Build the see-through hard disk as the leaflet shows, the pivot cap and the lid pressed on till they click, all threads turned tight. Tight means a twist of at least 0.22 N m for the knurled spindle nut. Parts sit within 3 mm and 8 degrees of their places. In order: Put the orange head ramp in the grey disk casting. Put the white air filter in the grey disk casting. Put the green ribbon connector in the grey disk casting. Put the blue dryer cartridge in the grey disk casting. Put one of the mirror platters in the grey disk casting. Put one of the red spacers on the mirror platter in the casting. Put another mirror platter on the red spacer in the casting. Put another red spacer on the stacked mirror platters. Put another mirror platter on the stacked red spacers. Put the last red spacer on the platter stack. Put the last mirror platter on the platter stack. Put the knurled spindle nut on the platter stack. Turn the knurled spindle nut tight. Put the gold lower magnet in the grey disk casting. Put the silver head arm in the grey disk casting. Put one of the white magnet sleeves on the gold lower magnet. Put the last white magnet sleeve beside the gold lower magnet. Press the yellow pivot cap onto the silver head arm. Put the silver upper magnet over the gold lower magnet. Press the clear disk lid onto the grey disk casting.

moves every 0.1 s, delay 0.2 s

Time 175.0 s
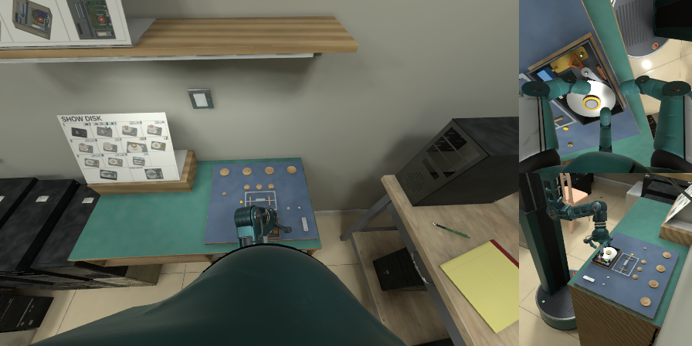C554 R501692313493600495422492438047t500468637i528516636m472516637e503651243 E507554

R496503498499499501500
R498501499500499500500
hold
hold
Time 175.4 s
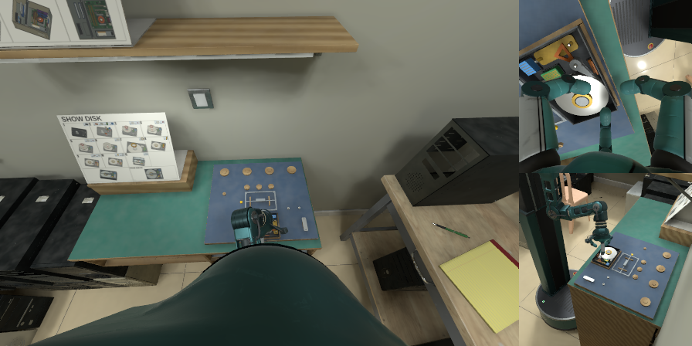C554 R499694312492599493425489435047t500468636i528516636m472516637e503651242 E507554

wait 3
R500501501
R500502501
R500504500
R500506500
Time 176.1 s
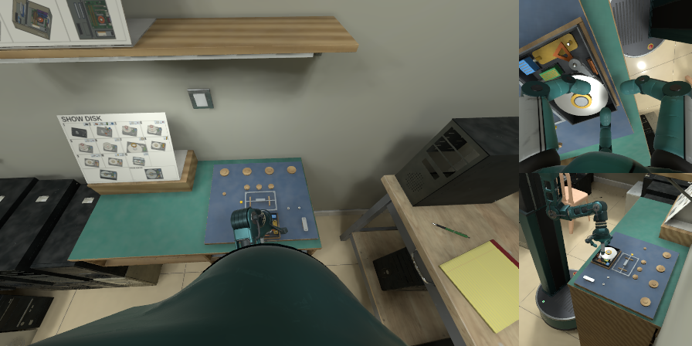C554 R499694312492599493425490435047t500468636i528516636m472516637e503651242 E507554

R500507500
R500506500
hold
R500501500
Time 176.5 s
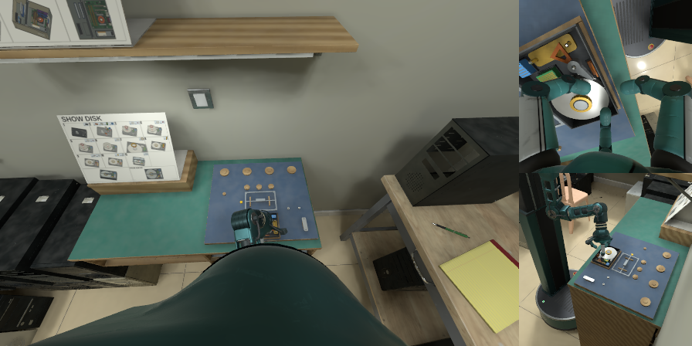C554 R499697312492599493425490435047t500468636i528516636m472516637e503651242 E507554

R500501499
R501501498
R502500497
R502499497
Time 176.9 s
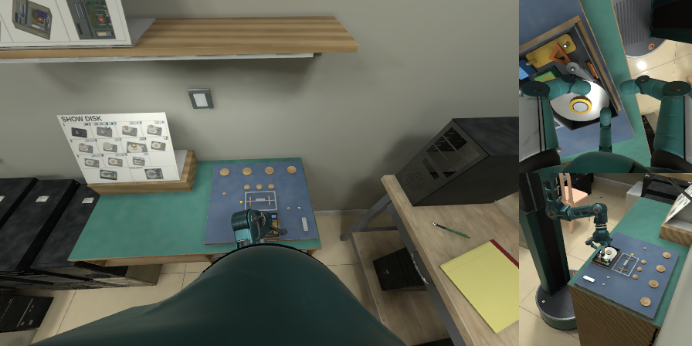C554 R499697312492599493425490435047t500468636i528516636m472516637e504651241 E507554

hold
R501500499
hold
hold
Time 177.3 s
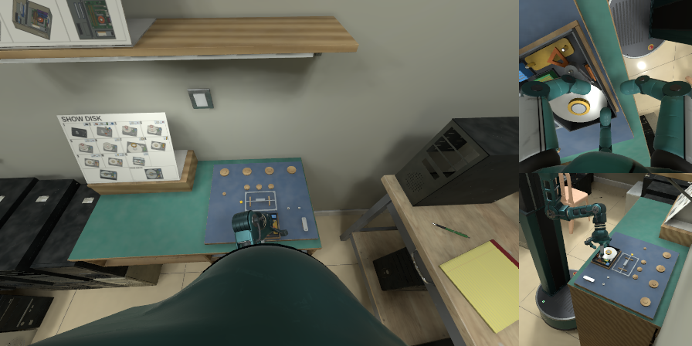C554 R499697311492599493425490435047t500468636i528516636m472516637e504651240 E507554

hold
R499499501
R499498501
R500496501
R500494500
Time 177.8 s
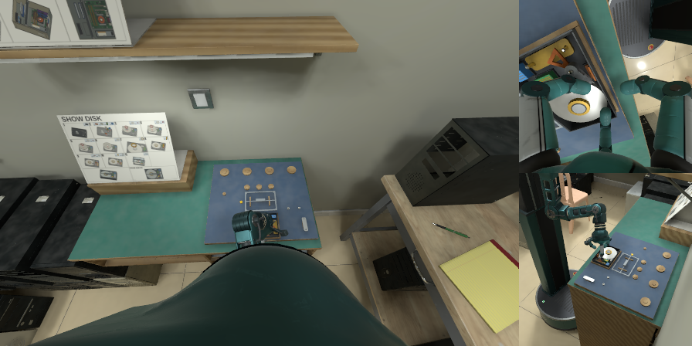C554 R499697311492599493425490435047t500468636i528516636m472516637e504651241 E507554

R500493500
R500494500
R500495500
hold
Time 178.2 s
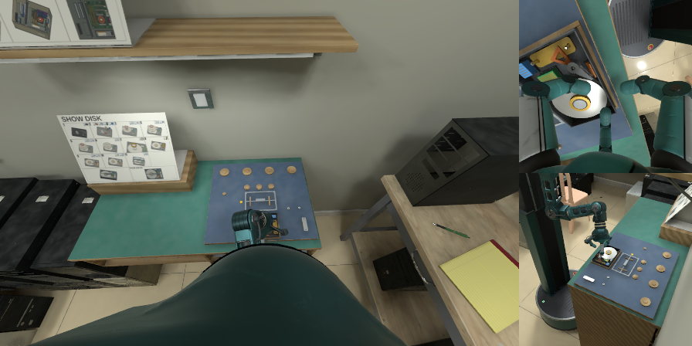C554 R499694311492599493425490435047t500468636i528516636m472516637e504651241 E507554

hold
hold
R504500503500501500500t500505500i495497500m505497500
R509500507500502500500t500511500i490494500m510494500
R521500515501505499500i490494500m511494500
